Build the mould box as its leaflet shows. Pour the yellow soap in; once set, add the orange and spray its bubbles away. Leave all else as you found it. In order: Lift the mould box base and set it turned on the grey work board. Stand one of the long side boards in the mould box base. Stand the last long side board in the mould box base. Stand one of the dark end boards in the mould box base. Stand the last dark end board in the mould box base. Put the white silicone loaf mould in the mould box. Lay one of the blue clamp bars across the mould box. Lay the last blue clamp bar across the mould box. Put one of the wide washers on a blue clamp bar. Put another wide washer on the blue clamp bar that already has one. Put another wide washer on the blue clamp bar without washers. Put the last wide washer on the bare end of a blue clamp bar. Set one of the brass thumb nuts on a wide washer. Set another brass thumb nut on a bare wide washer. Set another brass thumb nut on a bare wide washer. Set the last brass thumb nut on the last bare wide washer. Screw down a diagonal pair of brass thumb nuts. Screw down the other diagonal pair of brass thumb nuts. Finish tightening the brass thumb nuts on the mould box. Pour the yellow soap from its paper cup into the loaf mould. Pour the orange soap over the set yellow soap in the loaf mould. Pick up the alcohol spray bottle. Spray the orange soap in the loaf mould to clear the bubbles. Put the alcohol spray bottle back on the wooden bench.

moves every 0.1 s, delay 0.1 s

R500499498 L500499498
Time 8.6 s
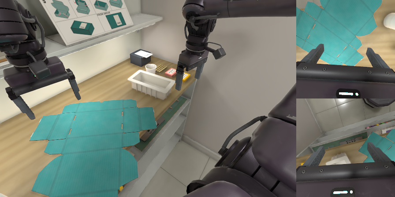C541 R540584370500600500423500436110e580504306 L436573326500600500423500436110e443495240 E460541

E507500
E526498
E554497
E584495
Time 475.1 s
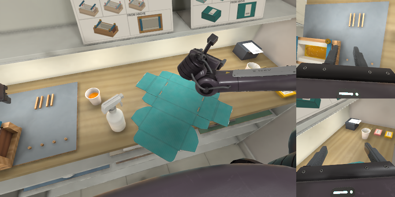C554 R569599379563534570575500433096e607555304 L374603322465587534592526528039e372535230 E484554

B494566500
B495567499
B495568499
B494568500
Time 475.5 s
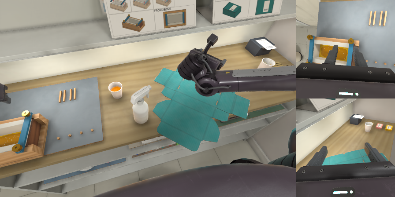C554 R569599379563534570575500433096e607555304 L374603323465587534592526528039e372535231 E484554

B494568500
B494568500
B494567500
B494565500
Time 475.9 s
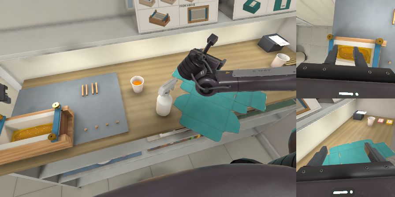C554 R569599379563534570575500433096e607555304 L374603322465587534592526528039e372535230 E484554

B495564500
B495563500
B495561500
B495559500
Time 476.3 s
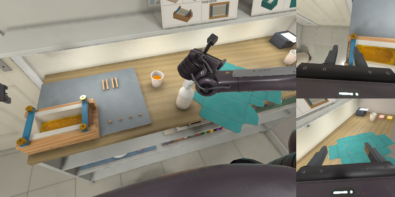C554 R569599379563534570575500433096e607555304 L374603323465587534592526528039e372535230 E484554

B495557500
B495554500
B495551500
B496549500
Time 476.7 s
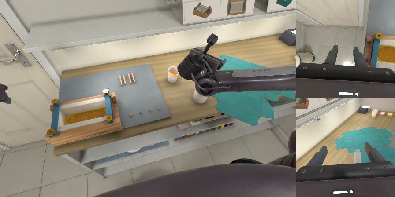C554 R569599379563534570575500433096e608555304 L374603323465587534592526528039e373535231 E484554

B496546499
B497543499
B497539500
B497536500
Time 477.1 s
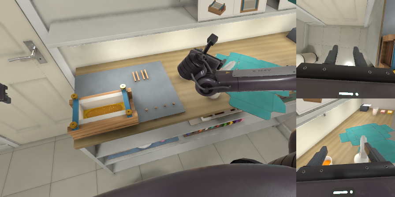C554 R569599379563534570575500433096e608555305 L374603323465587534592526528039e373535231 E484554

B497532500
B498528500
B498524500
B498520500
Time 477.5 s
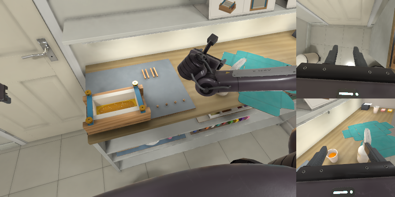C554 R569599379563534570575500433096e608555305 L374603323465587534592526528039e373535231 E484554

B498516500
B499511500
B500507500
B500503500
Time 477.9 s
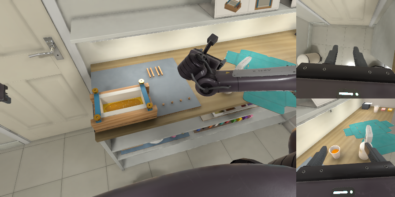C554 R569599379563534570575500433096e608555305 L374603323465587534592526528039e373535231 E484554

hold
hold
hold
hold
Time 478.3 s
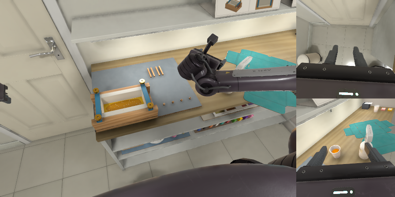C554 R569599379563534570575500433096e607555304 L374603322465587534592526528039e372535230 E484554

hold
hold
hold
hold
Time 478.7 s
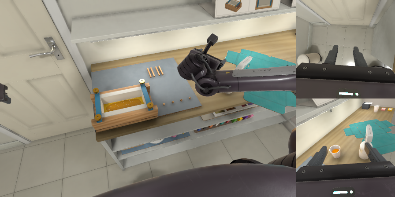C554 R569599379563534570575500433096e607555304 L374603323465587534592526528039e372535230 E484554

hold
hold
hold
hold
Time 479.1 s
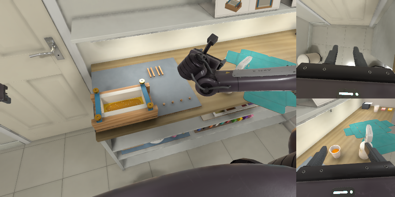C554 R569599379563534570575500433096e607555304 L374603322465587534592526528039e372535230 E484554

hold
hold
hold
hold
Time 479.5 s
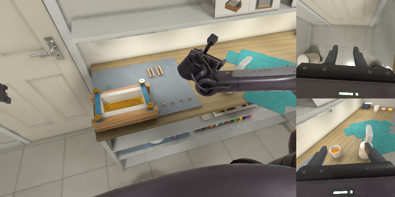C554 R569599379563534570575500433096e607555304 L374603322465587534592526528039e372535230 E484554

hold
hold
hold
hold
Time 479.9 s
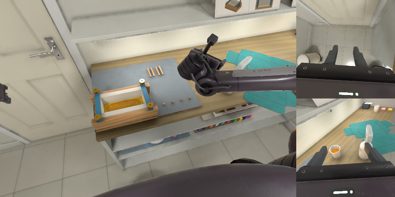C554 R569599379563534570575500433096e607555304 L374603322465587534592526528039e372535230 E484554

hold
hold
hold
hold
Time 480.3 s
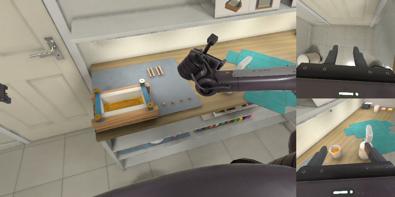C554 R569599379563534570575500433096e607555304 L374603322465587534592526528039e372535230 E484554

hold
hold
hold
hold
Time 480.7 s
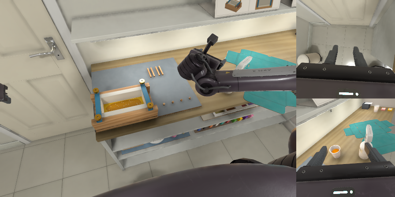C554 R569599379563534570575500433096e607555304 L374603322465587534592526528039e372535230 E484554

hold
hold
hold
hold
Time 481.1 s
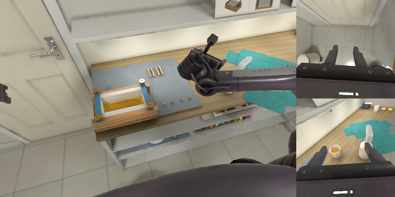C554 R569599379563534570575500433096e607555304 L374603322465587534592526528039e372535230 E484554

hold
hold
hold
hold
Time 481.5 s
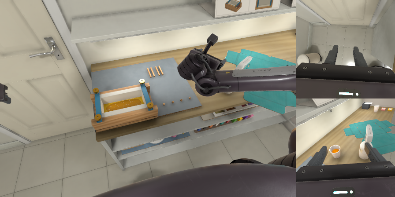C554 R569599379563534570575500433096e607555304 L374603322465587534592526528039e372535230 E484554

hold
hold
hold
hold
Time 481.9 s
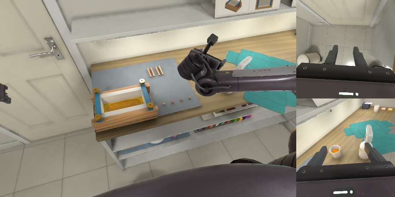C554 R569599379563534570575500433096e607555304 L374603322465587534592526528039e372535230 E484554

hold
hold
hold
hold
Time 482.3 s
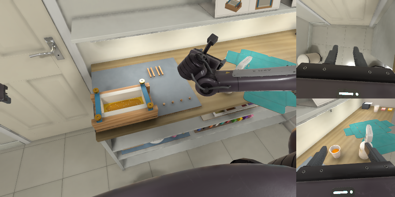C554 R569599379563534570575500433096e607555304 L374603322465587534592526528039e372535230 E484554

hold
hold
hold
hold
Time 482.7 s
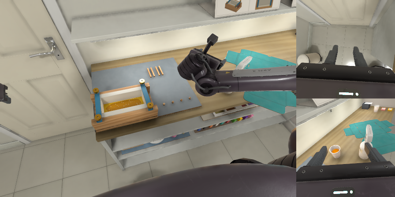C554 R569599379563534570575500433096e607555304 L374603322465587534592526528039e372535230 E484554

hold
hold
hold
hold
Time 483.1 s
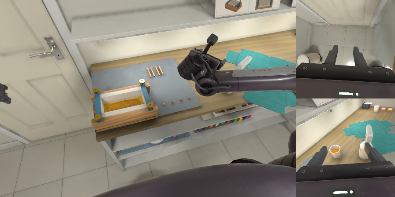C554 R569599379563534570575500433096e607555304 L374603322465587534592526528039e372535230 E484554

hold
hold
hold
hold
